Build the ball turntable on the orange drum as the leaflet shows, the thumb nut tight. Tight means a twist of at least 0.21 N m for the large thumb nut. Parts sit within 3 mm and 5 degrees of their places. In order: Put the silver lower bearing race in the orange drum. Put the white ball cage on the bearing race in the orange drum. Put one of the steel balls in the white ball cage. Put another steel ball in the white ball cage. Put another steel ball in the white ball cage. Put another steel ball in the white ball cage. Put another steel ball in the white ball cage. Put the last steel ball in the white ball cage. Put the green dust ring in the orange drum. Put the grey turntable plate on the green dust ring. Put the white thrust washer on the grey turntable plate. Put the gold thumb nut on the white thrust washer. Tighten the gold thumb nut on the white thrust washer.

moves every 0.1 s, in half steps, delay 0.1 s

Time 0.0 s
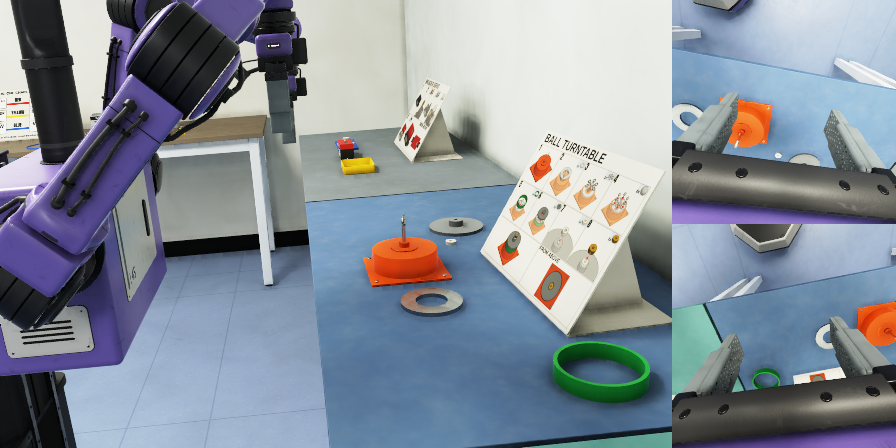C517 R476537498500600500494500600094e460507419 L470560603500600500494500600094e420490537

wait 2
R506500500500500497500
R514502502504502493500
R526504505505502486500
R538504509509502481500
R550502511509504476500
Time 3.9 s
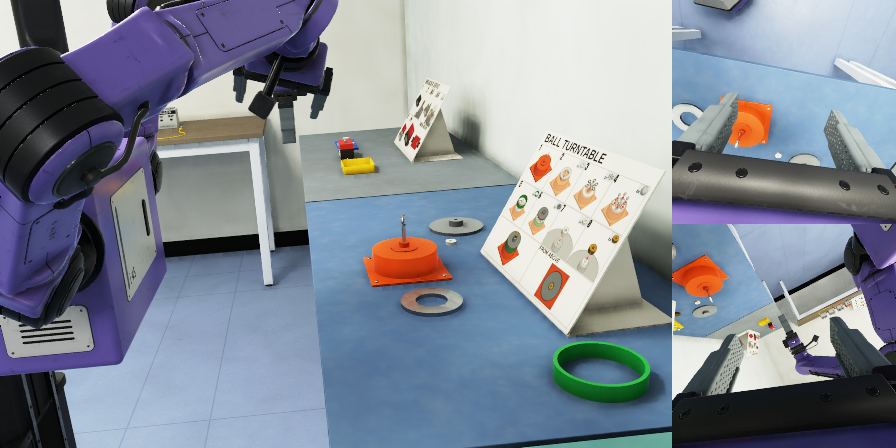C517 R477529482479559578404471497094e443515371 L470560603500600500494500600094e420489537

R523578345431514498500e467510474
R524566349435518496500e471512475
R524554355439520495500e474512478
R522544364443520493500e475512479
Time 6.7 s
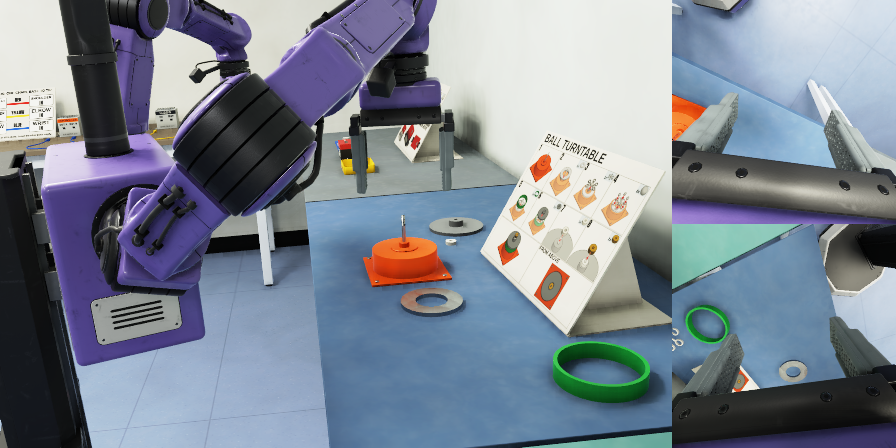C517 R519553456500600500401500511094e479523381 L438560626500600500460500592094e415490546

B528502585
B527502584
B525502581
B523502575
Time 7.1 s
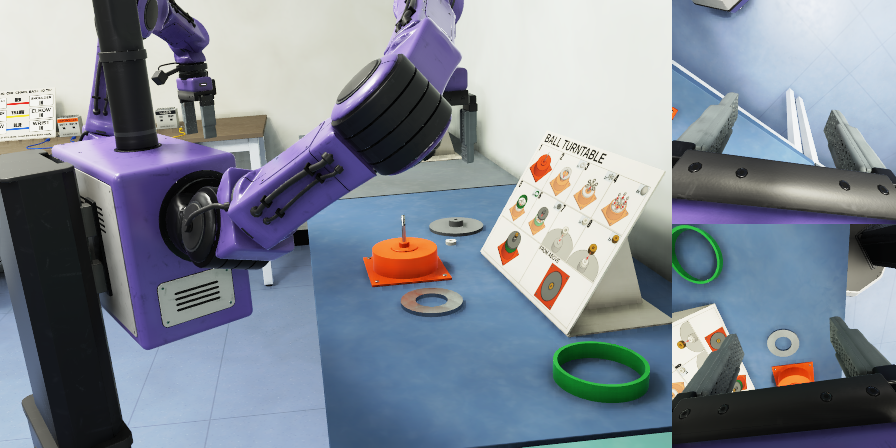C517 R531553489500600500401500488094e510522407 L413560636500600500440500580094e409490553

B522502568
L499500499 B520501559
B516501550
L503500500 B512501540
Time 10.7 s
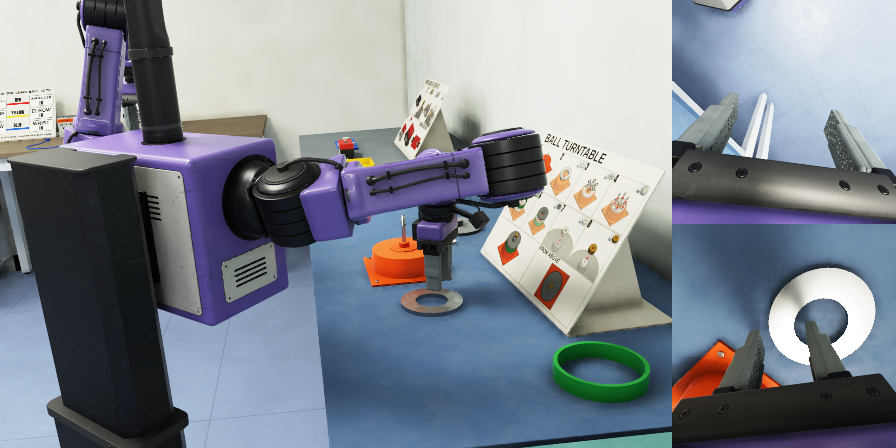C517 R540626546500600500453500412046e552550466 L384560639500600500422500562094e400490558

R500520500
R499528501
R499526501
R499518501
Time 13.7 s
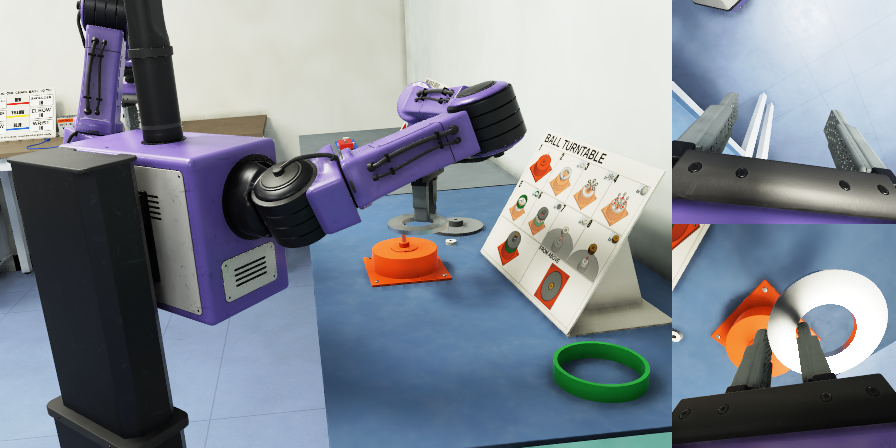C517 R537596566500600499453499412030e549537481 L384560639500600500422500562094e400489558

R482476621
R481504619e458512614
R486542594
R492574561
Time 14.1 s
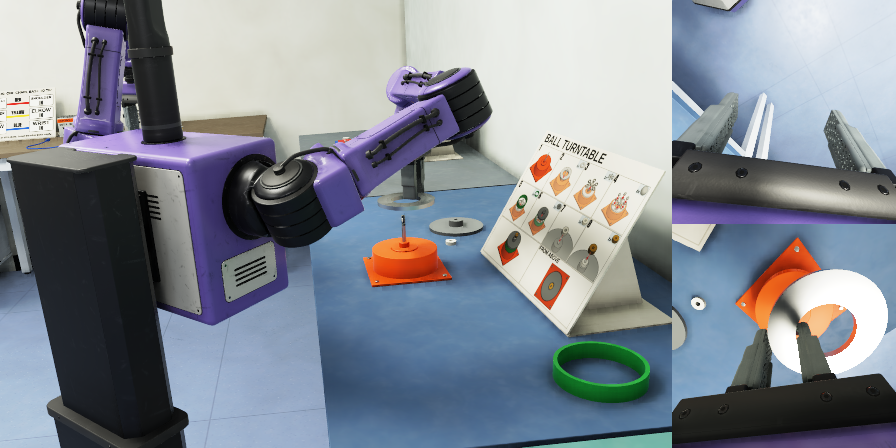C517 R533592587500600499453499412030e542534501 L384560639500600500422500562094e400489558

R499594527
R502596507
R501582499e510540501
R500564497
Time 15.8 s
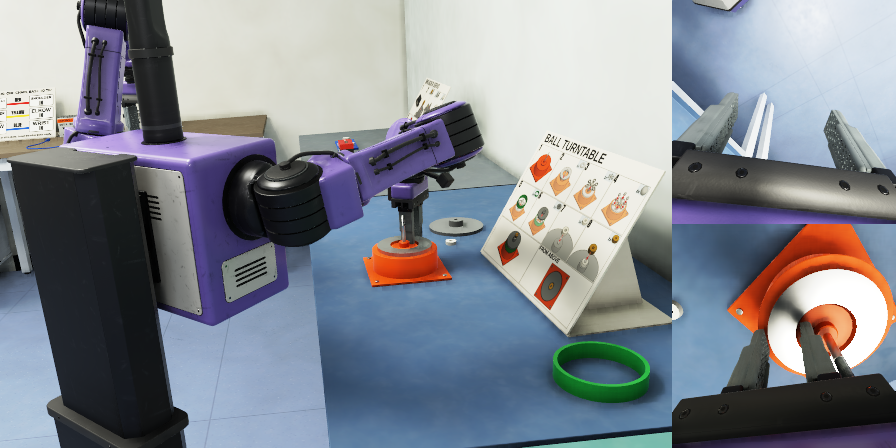C517 R533618593500600500453500412043e541547510 L384560639500600500422500562094e400490558

hold
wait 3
R500482497
R500458497
R504420493e500466486
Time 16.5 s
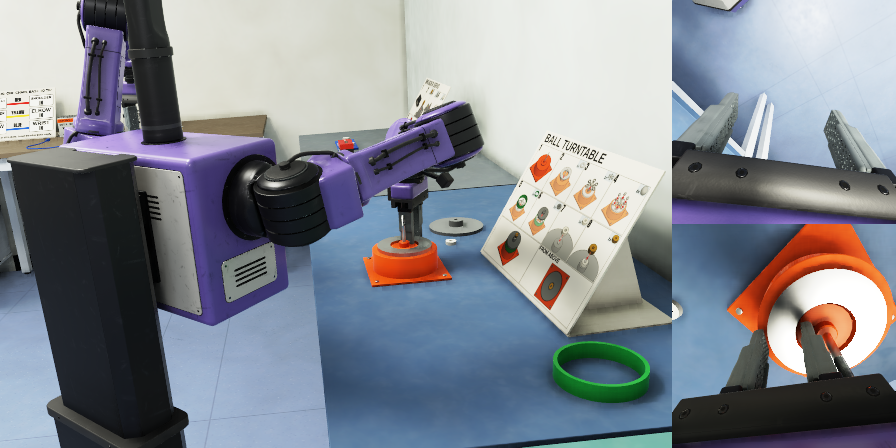C517 R532618592500600500453500412037e541546510 L384560639500600500422500562094e400490558

R508396483e502456474
R519386460e511452453
R528390436e518450432
R540406414e525458413
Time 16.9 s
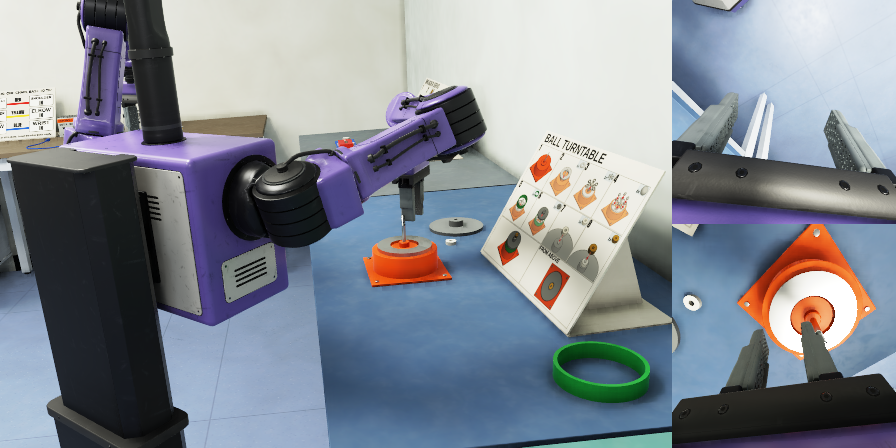C517 R534602590500600500453501412037e541539506 L384560640500600500422500562094e400490558

R548418400e526468400
R554432394e524478396
R558440390e520488395
R561448387e516496393
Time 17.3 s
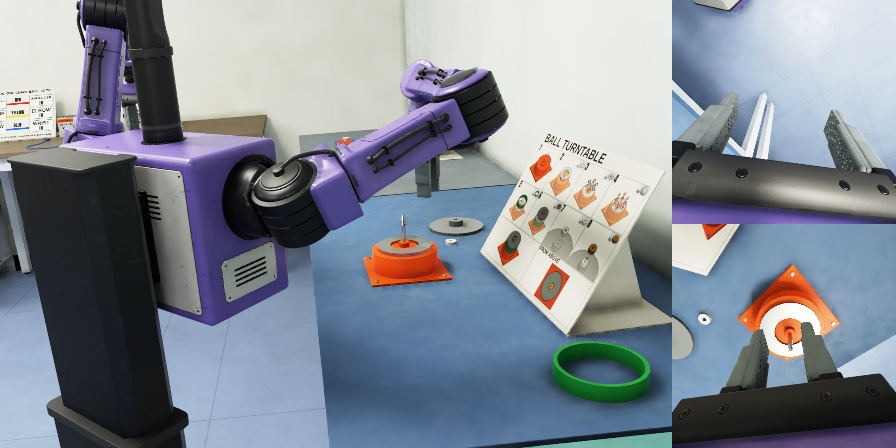C517 R541587574501600501453501412037e546533490 L384560639500600500422500562094e400490558

R563452384e511504395
R566458384
R568464385
R570470385
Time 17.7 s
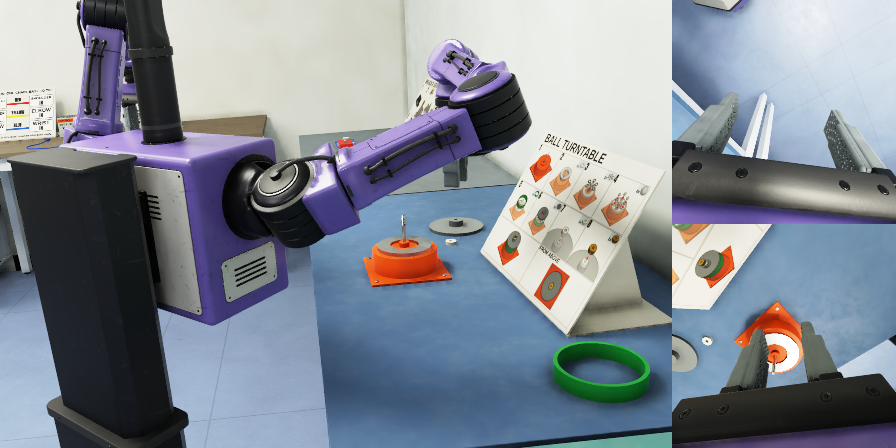C517 R552578554500600501453501412037e548533471 L384560639500600500422500562094e400489558

R573474385
R576478385
R578482386497500500504
R578488386e490542432
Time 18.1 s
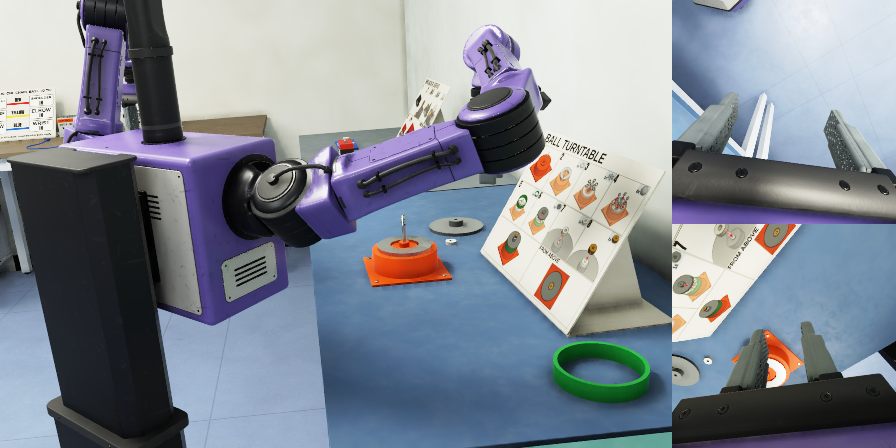C517 R565573535500600501453501412037e548537454 L384560639500600500422500562094e400489558

R580492386e490544441
R582496387497500500497e489544448
R586500389
R586506392
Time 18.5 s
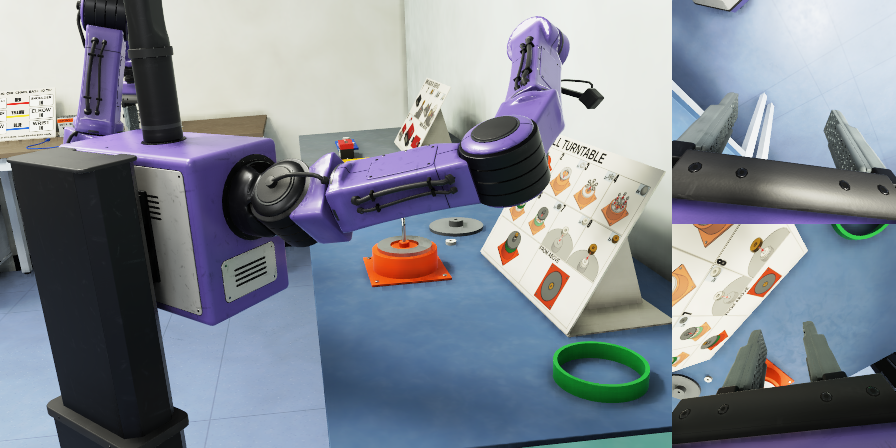C517 R579571515500600501453500412038e546545443 L384560639500600500422500562094e400490558

R588512393
R588518393
R589524394
R589532397500500500505
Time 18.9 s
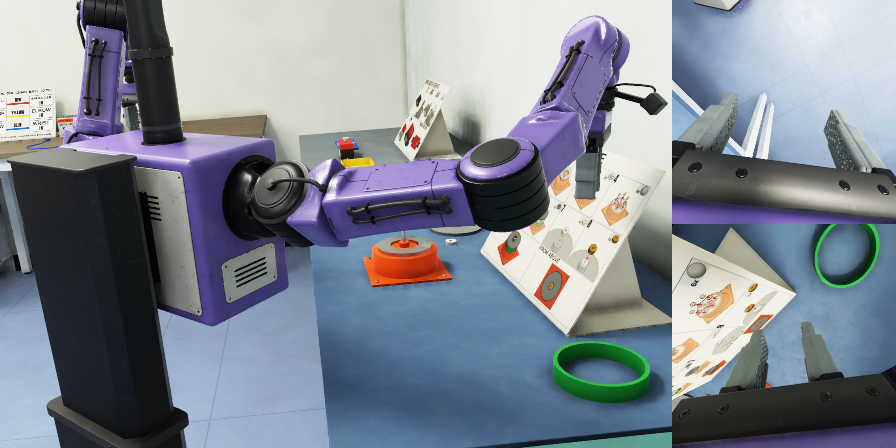C517 R594573497500600500453500412038e544550438 L384560639500600500422500562094e400490558

R591540401
R591548404499500499497
R589558408
R585570416
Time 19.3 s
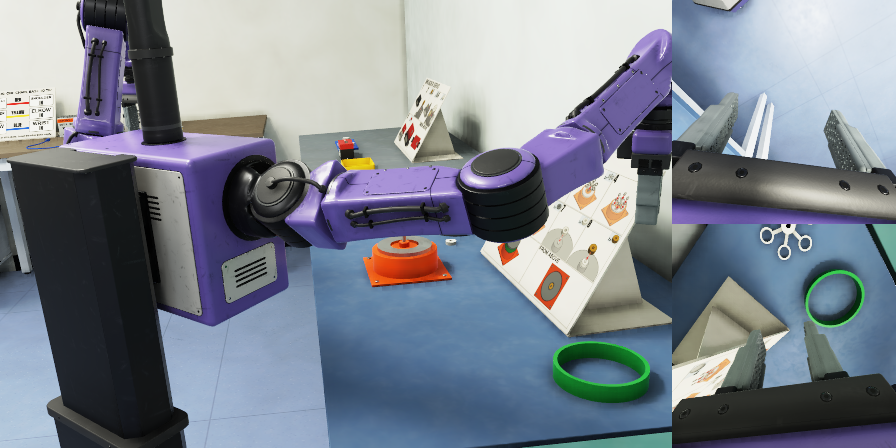C517 R610579480499600501453500412040e544552437 L384560639500600500422500562094e400490558

R580582424500500497500
R569592436
R557598449
R540604466
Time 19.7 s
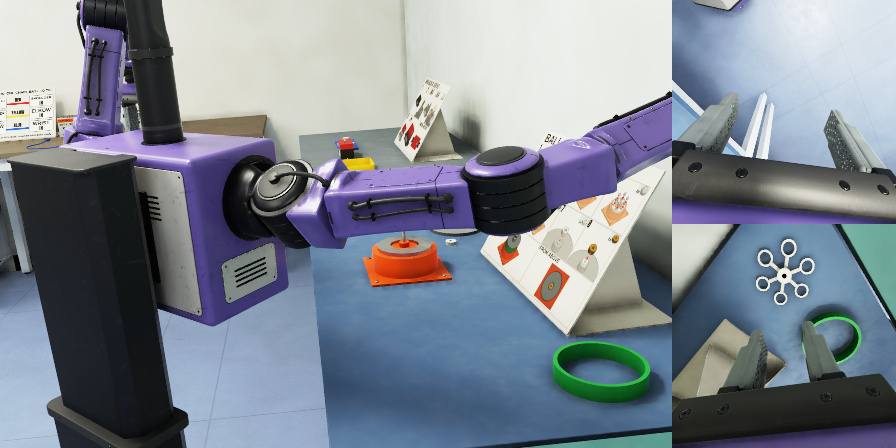C517 R624592467499600501453500412040e546552441 L384560639500600500422500562094e400490558

R526608478
R514610491
R507608496
R503592497
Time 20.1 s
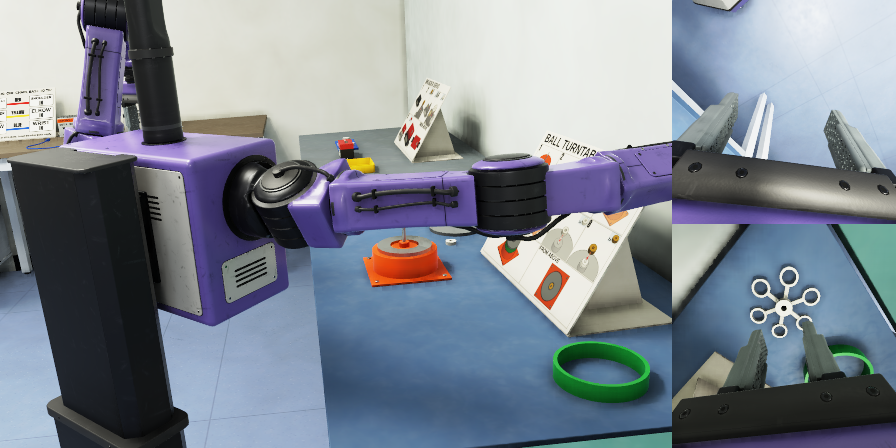C517 R629610463499600500453500412040e548554444 L384560639500600500422500562094e400490558

R501572499
R501542499
hold
R499504499
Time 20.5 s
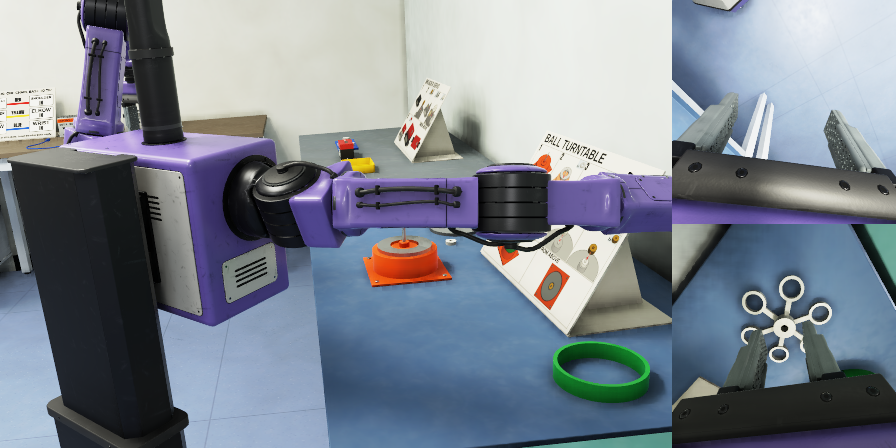C517 R629624462500600500453500412040e548557445 L384560639500600500422500562094e400490558

hold
hold
R500510500
R500520500
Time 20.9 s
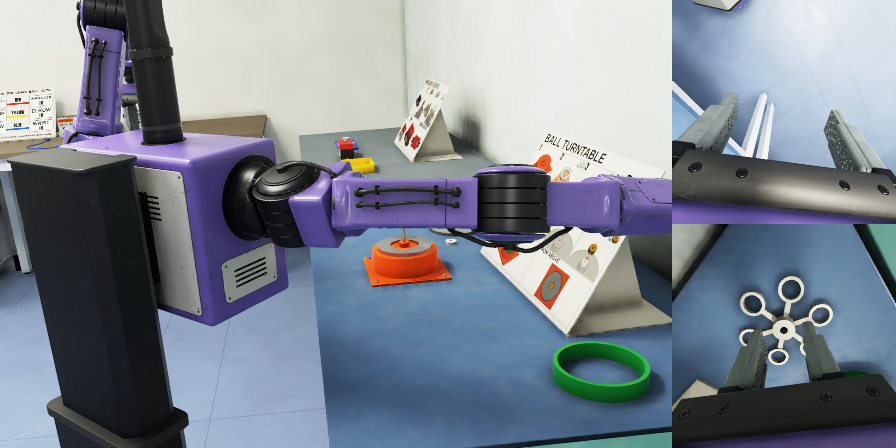C517 R629625462500600500453500412040e548557444 L384560639500600500422500562094e400490558

R500528500
R499526499
R499518499
hold
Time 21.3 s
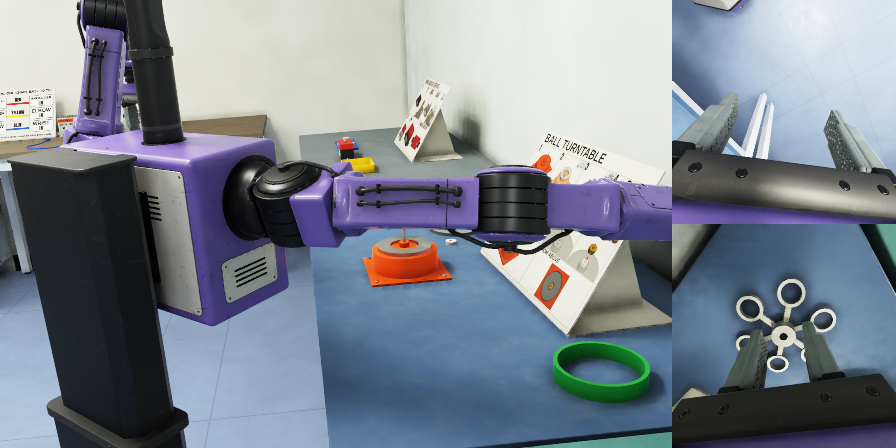C517 R629629462500600500453500412040e548558445 L384560639500600500422500562094e400490558

hold
hold
R499500501500502500460
hold
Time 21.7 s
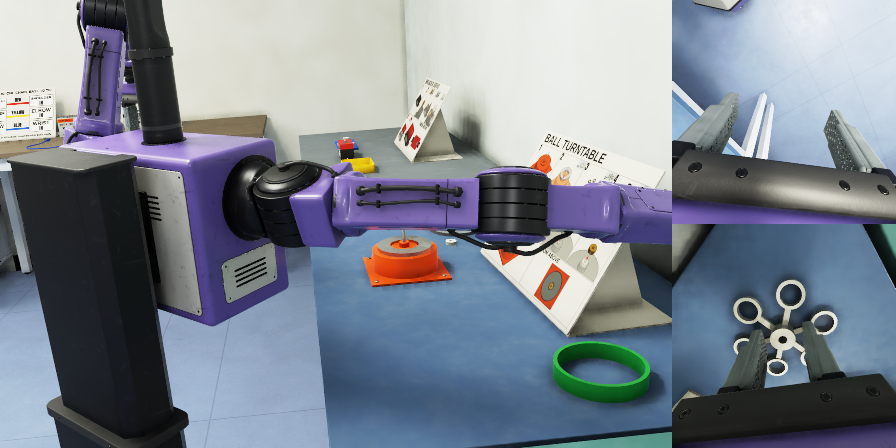C517 R629630462500600500453500412040e548558445 L384560639500600500422500562094e400490558

R500500500
hold
R500492500
R500480500
R500468500
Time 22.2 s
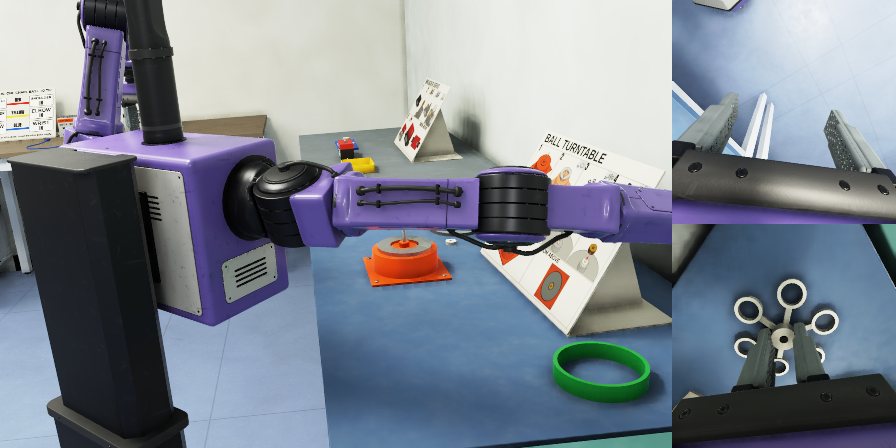C517 R629629462500600500452500412023e548558445 L384560639500600500422500562094e400490558

R500462500
R500470500
R500482500
hold
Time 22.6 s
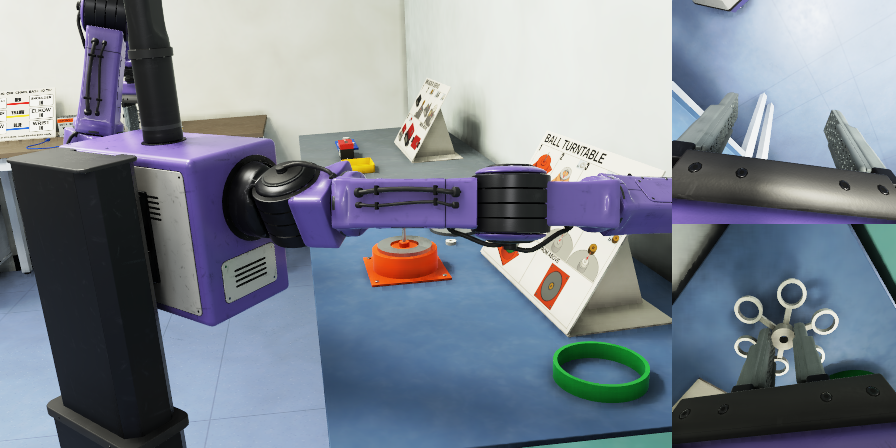C517 R629624462500600500452500412023e548557444 L384560639500600500422500562094e400490558

hold
hold
R499478501
R499454501
R499422501
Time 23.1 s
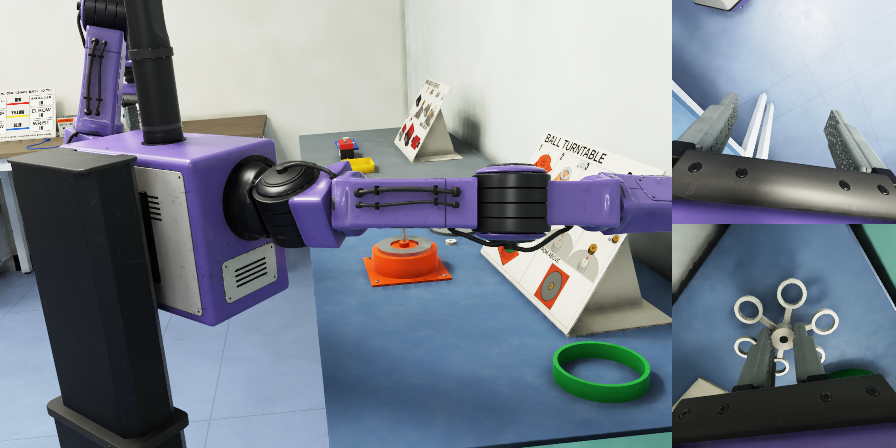C517 R629623462500600500452500412023e548557444 L384560639500600500422500562094e400490558

R499404501
R499392501e500482503
R500390500
R499390499
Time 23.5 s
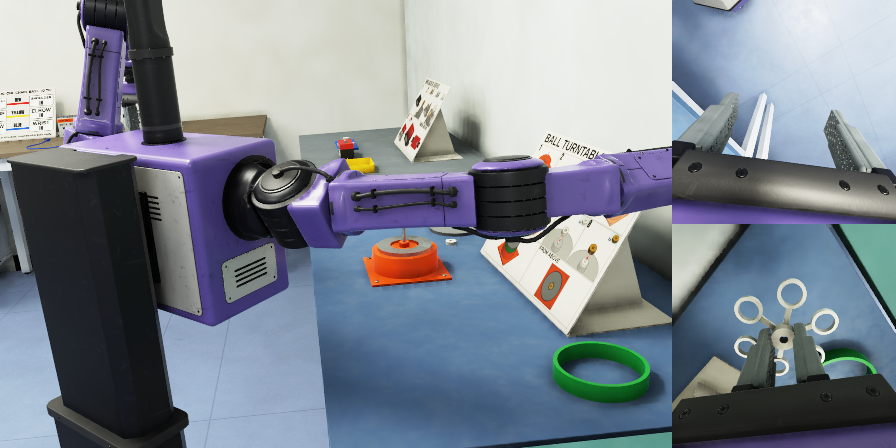C517 R629607462501600501452501412023e547554443 L384560639500600500422500562094e400490558

R500390500
R499388501
R497388503
R492390512
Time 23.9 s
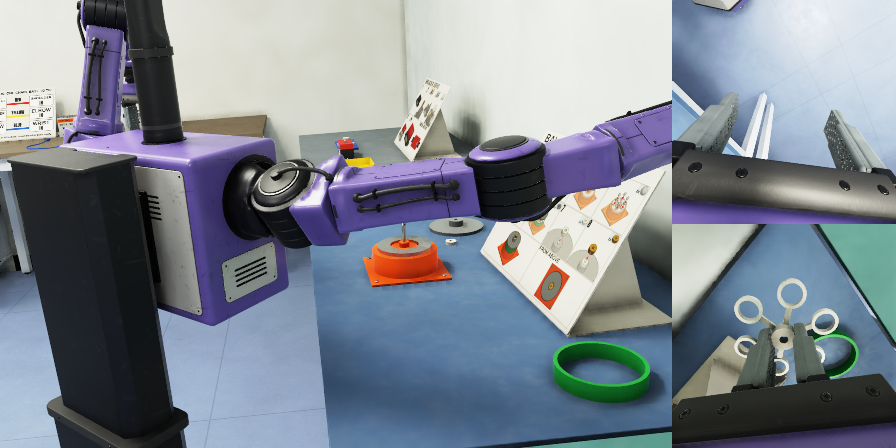C517 R629588462500600501452501412023e548549446 L384560639500600500422500562094e400490558

R485394522497502500500
R469402542497504500500
R454410561499508501500
R438424579500512500500
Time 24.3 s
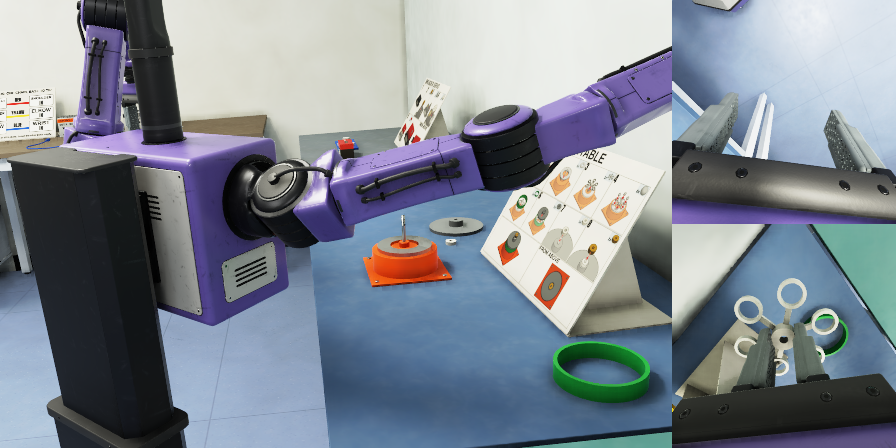C517 R627570465501600500451500413023e548541452 L384560639500600500422500562094e400490558

R429438592501514501500
R421454601501516501500
R415468607500516503500
R412478610500516503500
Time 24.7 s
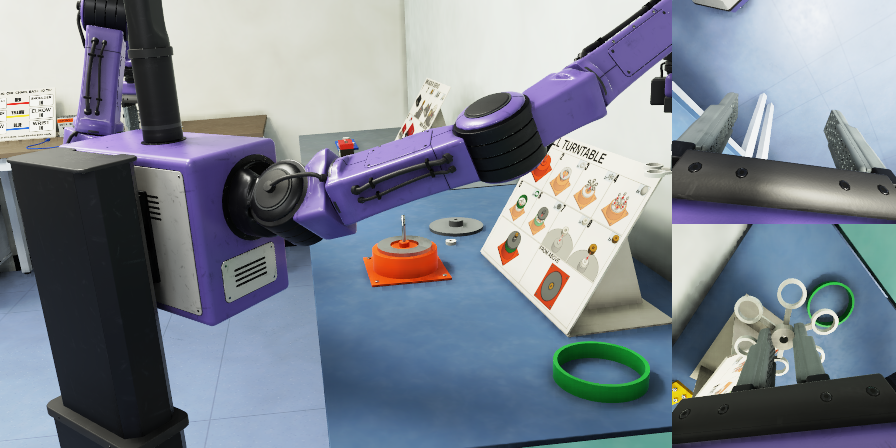C517 R616558480501600500445501417023e545537448 L384560639500600500422500562094e400490558

R411486611500516503500
R411494611503518503500
R411500611503518503500
R410508610501518501500e498482517
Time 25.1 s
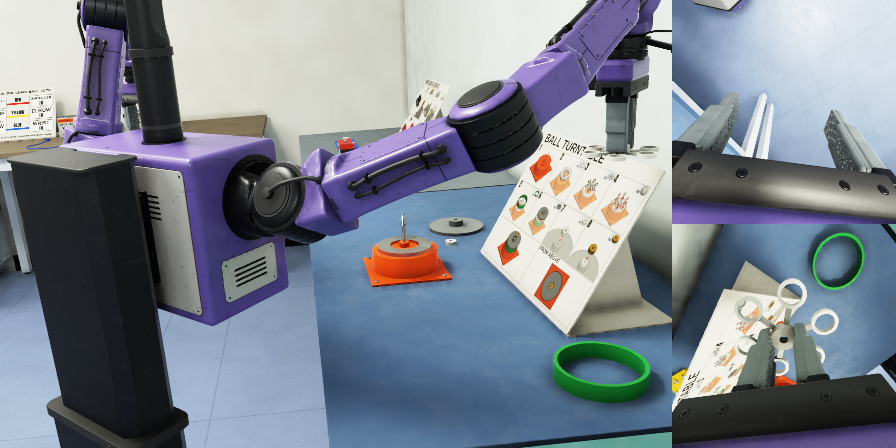C517 R600554499501600499437500423023e544533447 L384560639500600500422500562094e400490558

R410512610500516503500e501480525
R410518610501516501500
R411520609501516501500
R411526609501516501500
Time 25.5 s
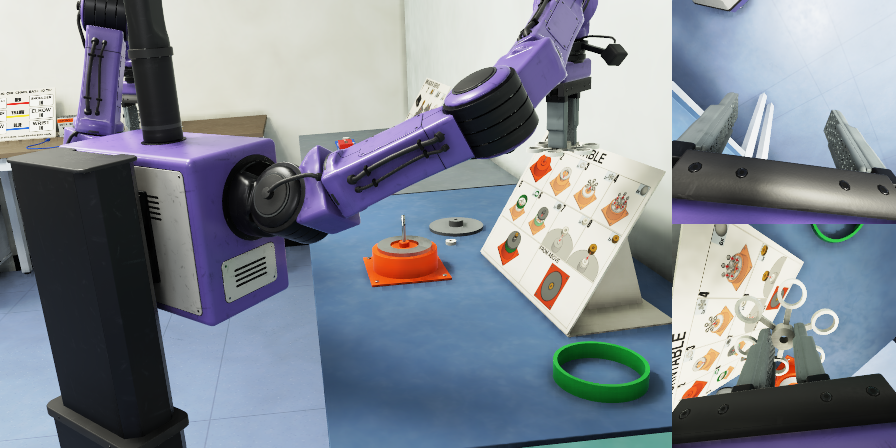C517 R585556517501600499429500430023e543529451 L384559639500600500422500562094e400489558

R410530607501516501500
R410534607501516501500e499476554
R411538606501516501500
R412542604503516503500
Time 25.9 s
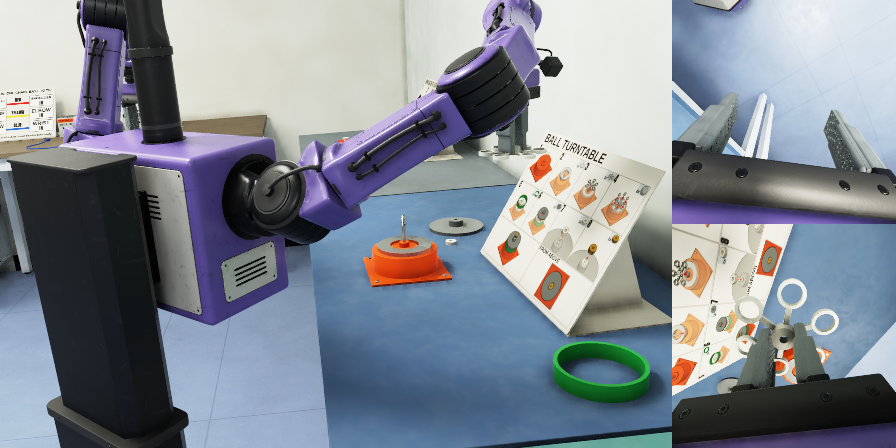C517 R570560536501600499422500437023e542524459 L384560639500600500422500562094e400489558

R412544604503516503500
R412548601501518501500e492482575
R411552600503518500500e489486581
R412558599503516500500e488492582
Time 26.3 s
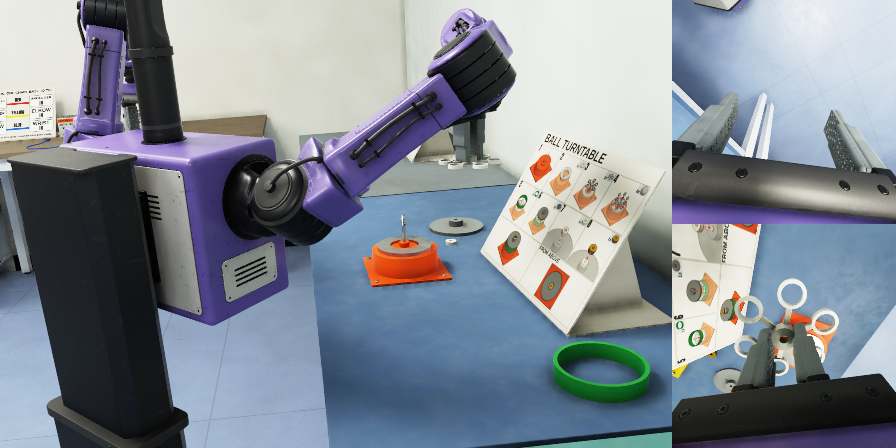C517 R555567553501600499417500445023e541519471 L384560639500600500422500562094e400490558

R413562597503516500500e484494587
R416568594501516501500e483500591
R419572591503514503500e480506591
R424582583503510503500e481516587
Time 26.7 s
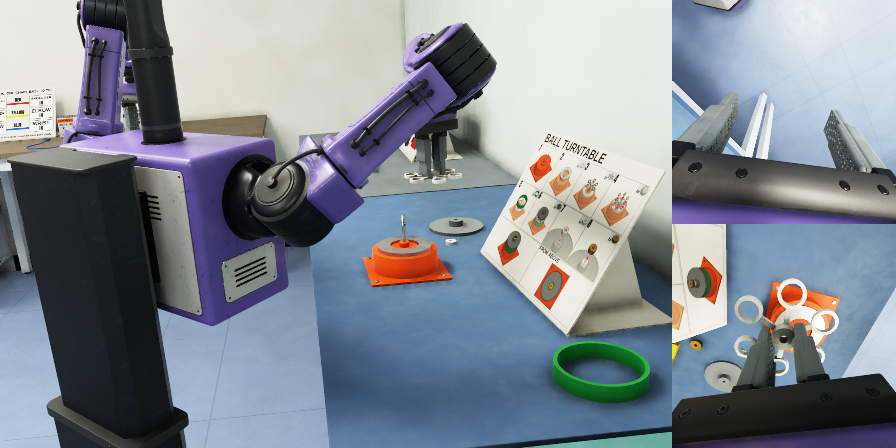C517 R540578570501600499411501454023e538518486 L384560639500600500422500562094e400490558

R433586571501508501500e484524578
R455582548
R475568526503502500500
R493544507
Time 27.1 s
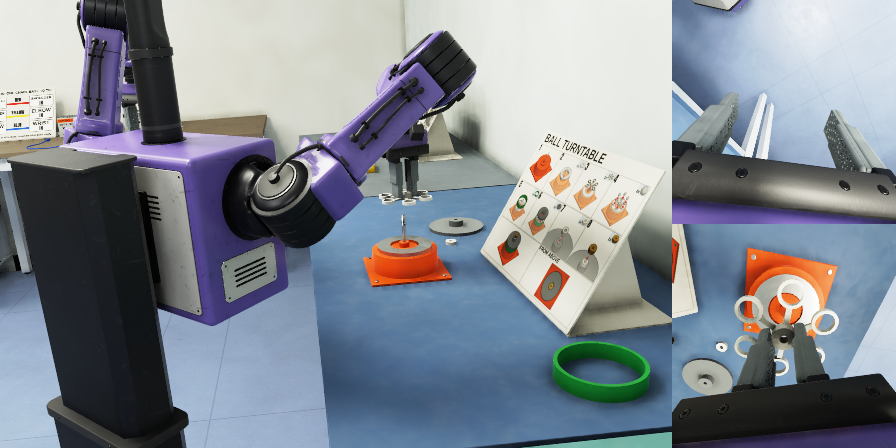C517 R528591582501600499409500459023e535521500 L384560639500600500422500562094e400490558

hold
hold
hold
R499500501
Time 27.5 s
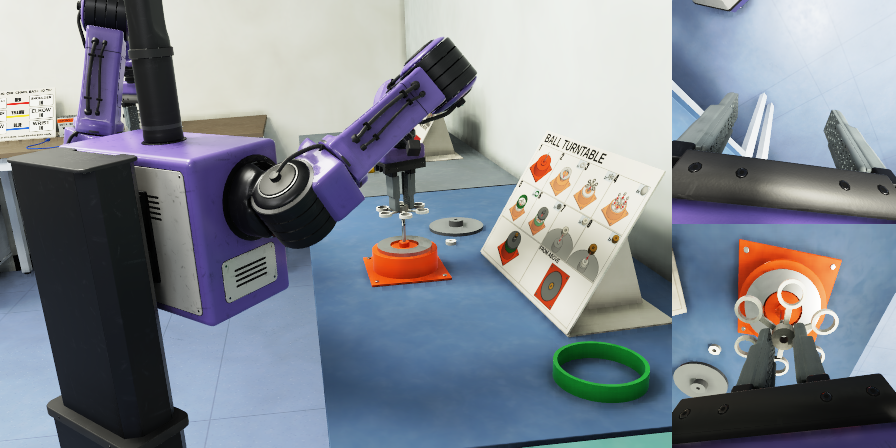C517 R527597583501600500409501459023e535523502 L384559639500600500422500562094e400490558

hold
hold
R503508500
R504516501
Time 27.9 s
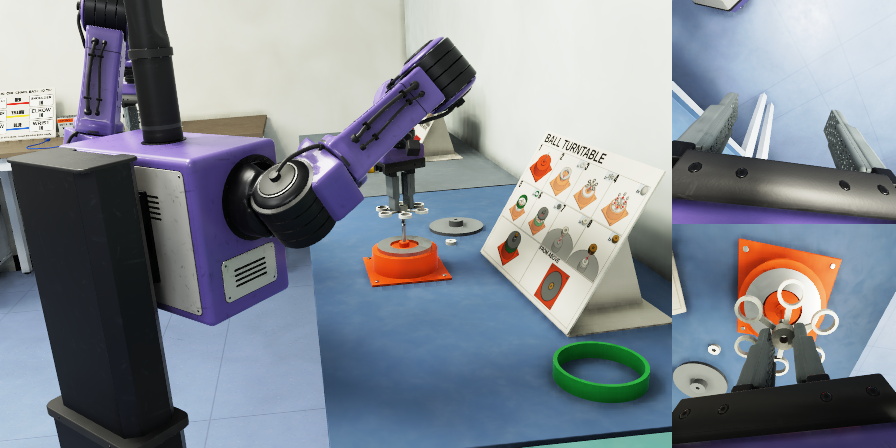C517 R527597583501600500409501459023e535523502 L384560639500600500422500562094e400490558

R503522503
R501520501
R500514500
R500506500
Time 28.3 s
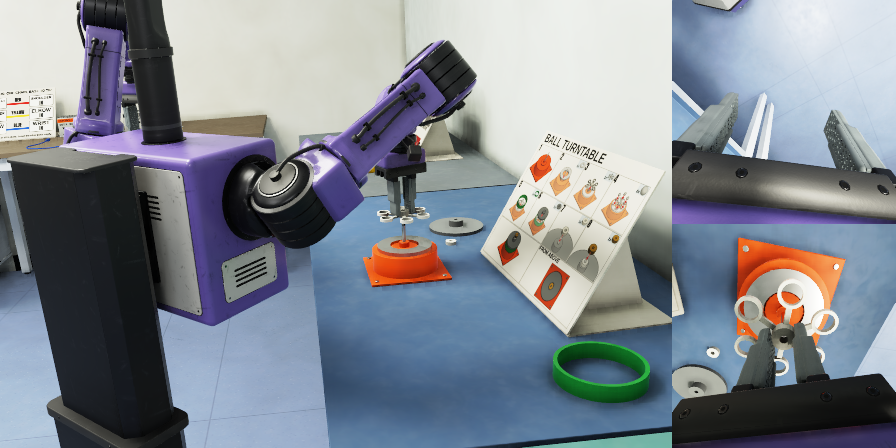C517 R527600583501600500409501459023e536524502 L384560639500600500422500562094e400490558

hold
hold
hold
R500516500
R500534500
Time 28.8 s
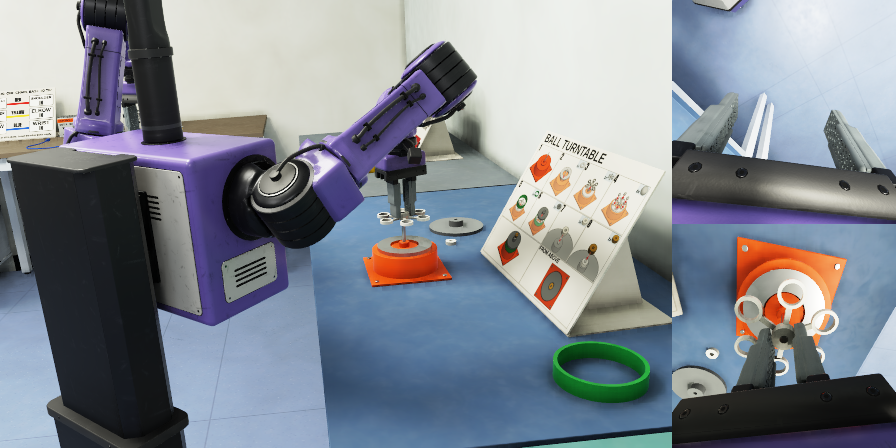C517 R527601584501600500409501459023e536524503 L384560639500600500422500562094e400490558

R500554500
R500560500e510528510
R500556500
R500542500501502501500
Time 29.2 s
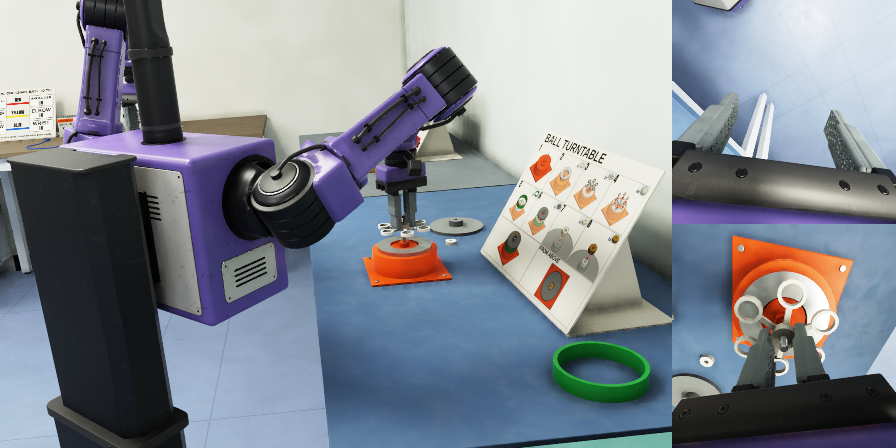C517 R527608583501600500409501459023e537527504 L384560639500600500422500562094e400490558

R500522500
R500510500500500500514
R500502500500500500511
hold
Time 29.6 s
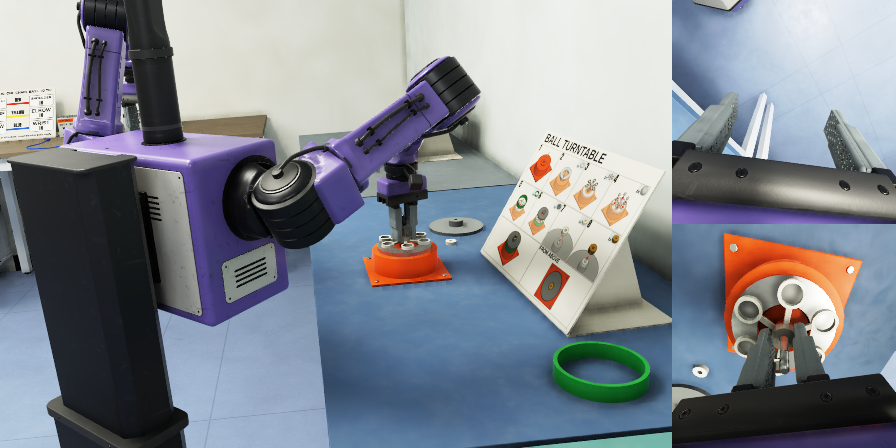C517 R527614583500600500409500459025e538530505 L384560639500600500422500562094e400490558

hold
hold
hold
R499478499 L502482507e511502505
R500452500 L506464520500504500500e522506515
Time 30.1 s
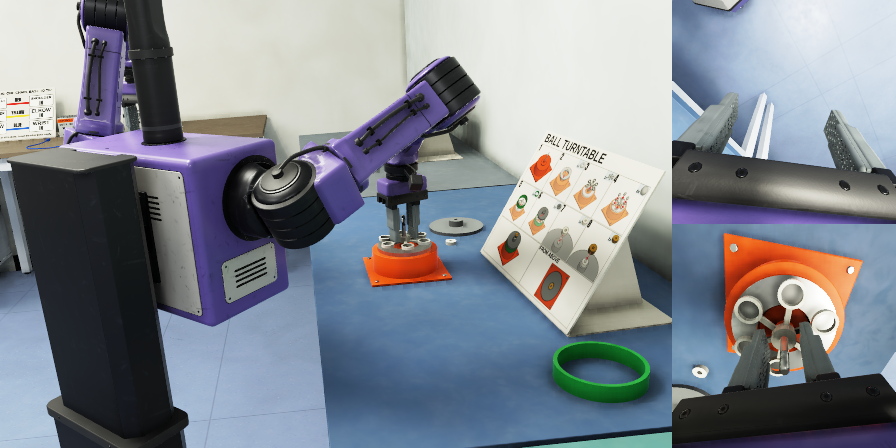C517 R528614583500600500409500459034e538530505 L384560639500600500422500562094e400490558

R500414500 L517448549500514500500e529514542
R503392494 L528448576500524500500e515518566
R509384470 L538458594500534500500e497522585
R517396442 L542472601500540500500e483524588
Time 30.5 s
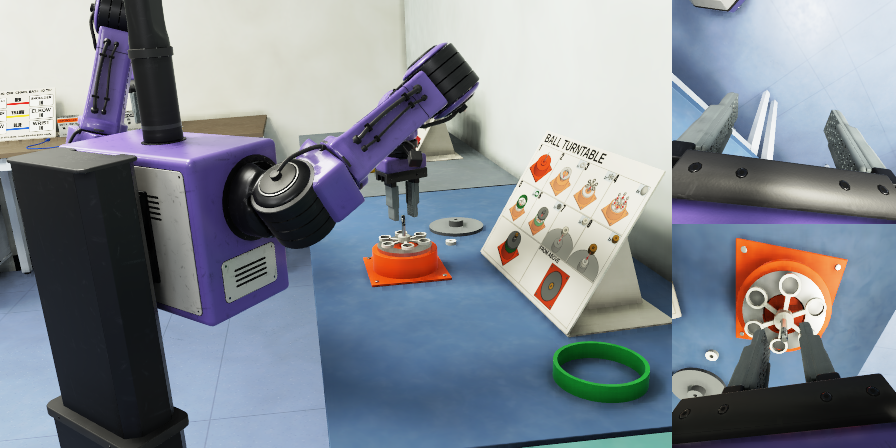C517 R528599583500600501409500459034e536525502 L387551648500600500428500569094e403492564

R527422407 L549486599500544500500e481530590
R536450383 L556496595501546499500e487538589
R542480369 L567508586501546499500
R543504367 L576522577501546499500
